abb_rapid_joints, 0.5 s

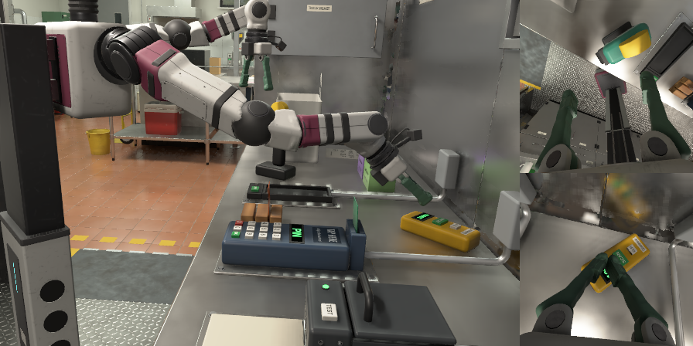R joints 25 59 51 -147 48 -150, 530 -634 81, 52 -53 -67, -73 -68 -2, 0. L joints 97 -3 25 -160 114 -150, 524 -64 276, 0 0 -100, 0 -100 0, 100. Torso joints 826. Camera -361 -1099 397, 64 72 -28, 76 -65 3
T_ROB_R: MoveAbsJ [25.3,59.2,51.2,-147.5,48.0,-150.4], vmax, fine, tool0;
T_ROB_R: g_MoveTo 0.0;
T_ROB_L: MoveAbsJ [97.1,-3.3,25.4,-159.5,114.3,-149.7], vmax, fine, tool0;
T_ROB_L: g_MoveTo 100.0;
Set_torso [826.2];

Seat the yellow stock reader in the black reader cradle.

T_ROB_R: MoveAbsJ [25.4,58.4,49.7,-149.3,47.2,-150.4], vmax, fine, tool0;
T_ROB_L: MoveAbsJ [97.3,-3.4,25.0,-159.5,114.2,-149.7], vmax, fine, tool0;
